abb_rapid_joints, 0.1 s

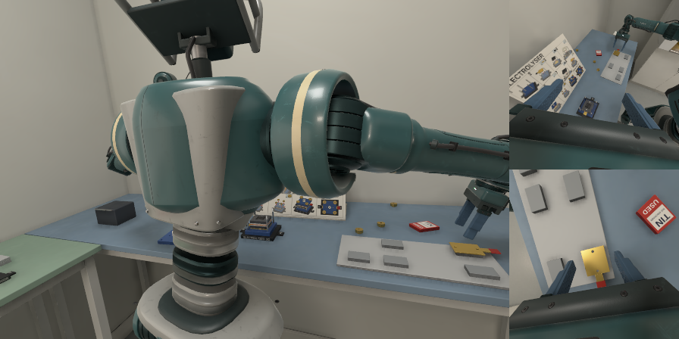R joints 68 52 -69 53 -83 88 -103, 529 -414 80, -6 34 -94, 98 19 1, 71. L joints 35 69 18 133 -65 85 -5, 330 230 428, 48 -67 -56, -85 -51 -12, 110. Torso joints 487. Base. Camera -317 -357 419, 79 58 -20, 58 -81 -8
T_ROB_R: MoveAbsJ [67.6,51.8,-69.1,53.0,-82.9,88.1,-103.2], vmax, fine, tool0;
T_ROB_R: g_MoveTo 71.3;
T_ROB_L: MoveAbsJ [34.7,68.9,18.4,132.8,-65.4,85.1,-4.6], vmax, fine, tool0;
T_ROB_L: g_MoveTo 110.0;
Set_torso [487.3];
Set_base [0.0,0.0,0.0];

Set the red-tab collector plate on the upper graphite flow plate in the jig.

T_ROB_R: MoveAbsJ [66.9,50.4,-69.3,49.4,-83.3,87.2,-107.2], vmax, fine, tool0;
T_ROB_L: MoveAbsJ [34.6,68.9,18.5,132.9,-65.3,85.1,-4.6], vmax, fine, tool0;
Set_base [-0.1,0.0,0.0];
